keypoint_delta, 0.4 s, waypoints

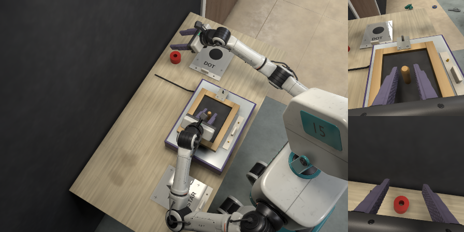R -31 1201 890, -69 60 40, 50 0 87, 77. L 102 1243 532, 39 64 66, 87 0 -50, 36. Base. Camera 1377, -4 92 39, 100 4 0

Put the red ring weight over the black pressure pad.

R487604508501501499501502499 L485391456452501538439500505 B500500500
